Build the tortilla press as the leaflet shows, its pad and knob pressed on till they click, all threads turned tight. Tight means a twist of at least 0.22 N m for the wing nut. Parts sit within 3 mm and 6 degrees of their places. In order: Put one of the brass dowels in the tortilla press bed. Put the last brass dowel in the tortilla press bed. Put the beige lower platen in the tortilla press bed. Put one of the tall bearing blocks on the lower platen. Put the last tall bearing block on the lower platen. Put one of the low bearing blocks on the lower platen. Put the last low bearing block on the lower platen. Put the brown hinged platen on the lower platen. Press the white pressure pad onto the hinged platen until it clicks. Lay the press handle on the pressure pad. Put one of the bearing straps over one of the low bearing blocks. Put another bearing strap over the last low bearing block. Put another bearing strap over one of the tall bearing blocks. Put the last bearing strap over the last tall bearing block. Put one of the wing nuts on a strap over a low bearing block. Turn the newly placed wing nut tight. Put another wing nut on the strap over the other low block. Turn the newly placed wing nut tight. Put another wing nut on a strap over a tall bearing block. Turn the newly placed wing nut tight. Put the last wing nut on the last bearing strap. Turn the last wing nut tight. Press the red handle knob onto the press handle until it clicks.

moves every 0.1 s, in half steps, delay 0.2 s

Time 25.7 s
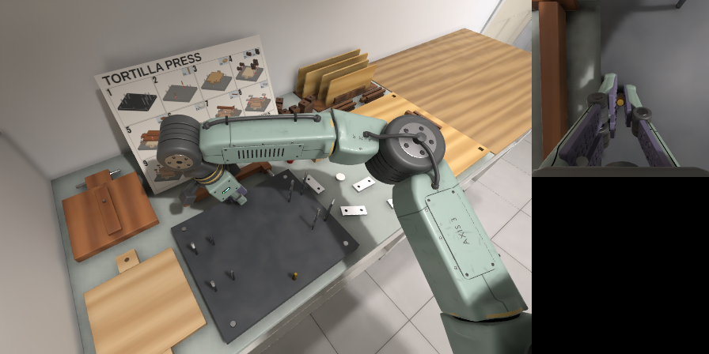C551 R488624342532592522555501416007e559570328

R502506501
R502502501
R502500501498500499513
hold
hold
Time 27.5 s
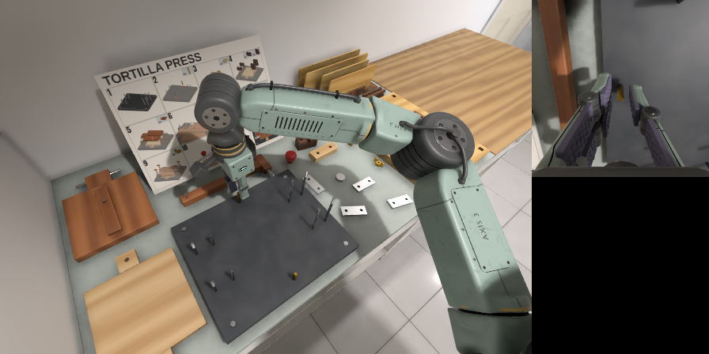C551 R489616342505600503555500417020e575572332

hold
hold
R500500500500500500500
hold
R500500500
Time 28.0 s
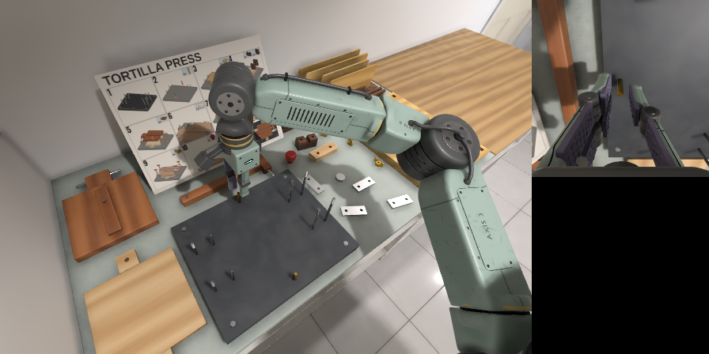C551 R489615343500600500555500417020e577573332

R500504500
hold
R500504500
R500502500500500500480
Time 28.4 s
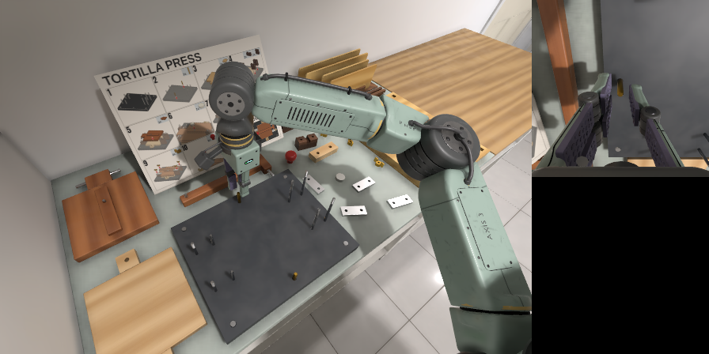C551 R490615343500600500555500417020e577573332

hold
hold
hold
hold
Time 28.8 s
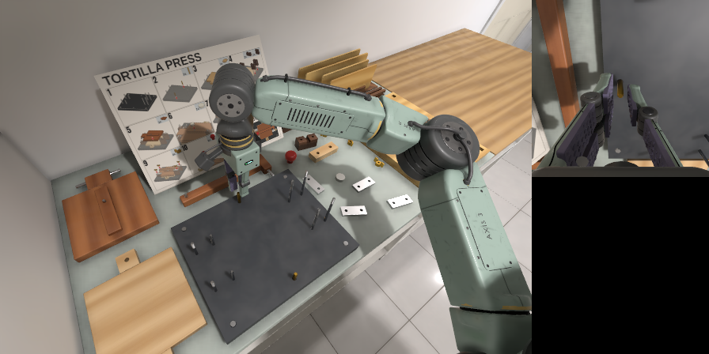C551 R490615343500600500555500417005e577573332

hold
R500502500
R500508500
R500512500e503500500
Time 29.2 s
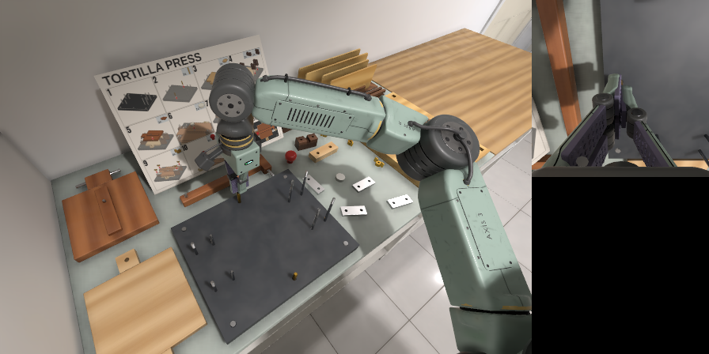C551 R490615343500600500555500417000e577573332

R500514500e503500500
R500516500
R500522500
R499528502
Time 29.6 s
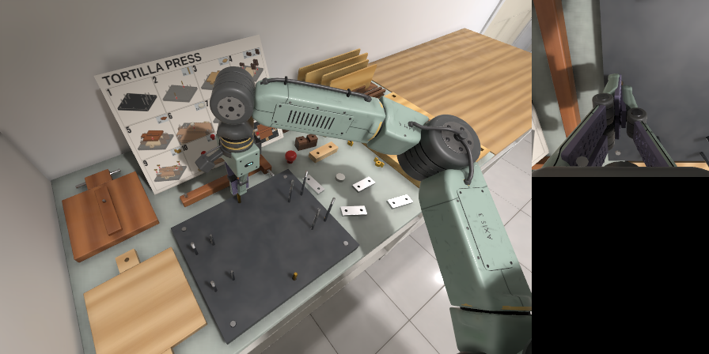C551 R490616342500600500555500417000e577573332

R500534503
R500534503
R500538503
R500540503
